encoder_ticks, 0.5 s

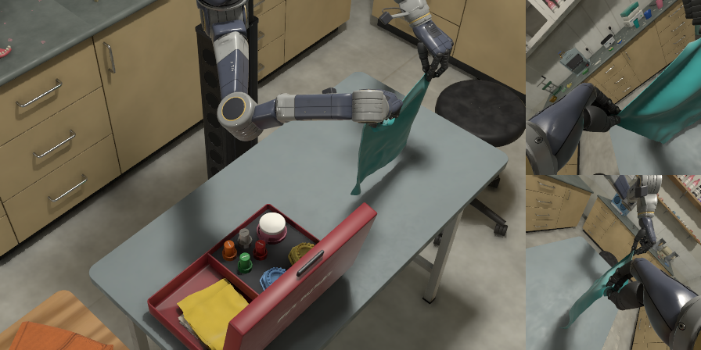R joints 34 77 -61 64 113 -98 -71, 511 -126 1119, -5 17 -98, -26 95 18, 0, tips 16 43 122, 24 57 125, 6 56 125, -10 43 56, -22 42 51. L joints 45 80 -77 114 47 -80 60, 511 118 1118, 16 -6 -99, -98 11 -16, 0, tips 14 -41 125, 25 -49 125, 3 -47 125, -10 -42 56, -22 -42 51. Torso joints 654. Base. Camera 1168 -1267 2353, -45 50 -74, 74 67 0
2440,2926,1349,2780,3328,934,1236,0,16,43,122,24,57,125,6,56,125,-10,43,56,-22,42,51,2557,2963,1177,3350,2587,1135,2727,0,14,-41,125,25,-49,125,3,-47,125,-10,-42,56,-22,-42,51,654,0,0,2048

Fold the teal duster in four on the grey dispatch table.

2442,2923,1340,2779,3320,944,1229,0,18,57,116,22,47,121,6,47,120,-11,42,56,-21,41,52,2539,2977,1174,3344,2576,1112,2739,0,17,-65,115,20,-38,120,5,-36,119,-10,-43,56,-21,-41,52,654,0,0,2048
